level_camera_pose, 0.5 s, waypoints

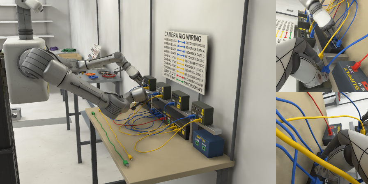R 83 609 1741, 60 76 26, -33 -6 94, 5, tips 16 36 134, 17 64 135, 7 49 67, -11 47 59. L 22 479 1931, 60 78 20, -35 3 94, 3, tips 16 -38 134, 17 -65 136, 7 -49 68, -11 -47 60. Base. Camera 652, 0 27 96, 100 0 0
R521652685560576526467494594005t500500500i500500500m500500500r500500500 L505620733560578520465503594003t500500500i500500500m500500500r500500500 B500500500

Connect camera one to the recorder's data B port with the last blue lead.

R523652686562574527467493594000t503519494i503482493 L506620733560577520465503594000t506463482i507536481m500500499
